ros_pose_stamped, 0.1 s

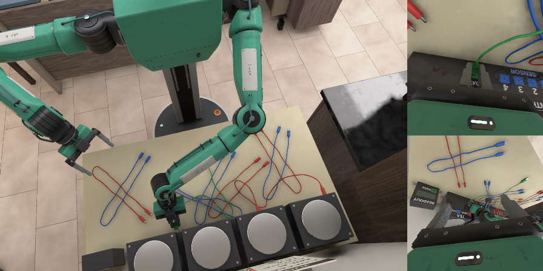R 427 -352 258, 34 36 -87, -72 69 0, 110. L 676 -161 50, 51 -1 -86, 1 100 0, 15. Base. Camera 801 -32 1098, -40 5 -91, 23 97 -4
right_pose: {position: {x: 0.4267, y: -0.3525, z: 0.2579}, orientation: {x: -0.378, y: 0.889, z: 0.102, w: 0.237}}
right_gripper: {position: 0.1100}
left_pose: {position: {x: 0.6762, y: -0.1607, z: 0.0505}, orientation: {x: 0.005, y: 0.965, z: -0.003, w: 0.264}}
left_gripper: {position: 0.0150}
base: {forward: 0.0000, left: 0.0000, turn_left: 0.000}

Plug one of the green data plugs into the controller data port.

right_pose: {position: {x: 0.4261, y: -0.3523, z: 0.2582}, orientation: {x: -0.378, y: 0.889, z: 0.101, w: 0.237}}
left_pose: {position: {x: 0.6841, y: -0.1606, z: 0.0513}, orientation: {x: 0.006, y: 0.964, z: -0.004, w: 0.265}}
left_gripper: {position: 0.0003}
base: {forward: -0.0001, left: 0.0000, turn_left: 0.000}
